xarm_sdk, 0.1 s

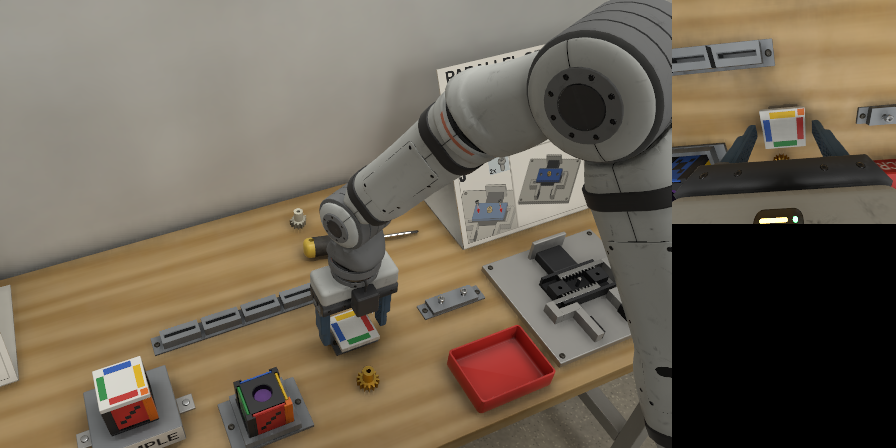R 430 258 833, 0 0 -100, 20 -98 0, 78. Camera -118 400 1584, 70 -15 -69, -21 -98 0
arm.set_servo_cartesian([430.4, 258.0, 833.4, 179.8, 0.2, 11.5])
arm.set_gripper_position(604)

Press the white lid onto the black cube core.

arm.set_servo_cartesian([430.2, 257.8, 832.3, 179.8, 0.2, 11.7])
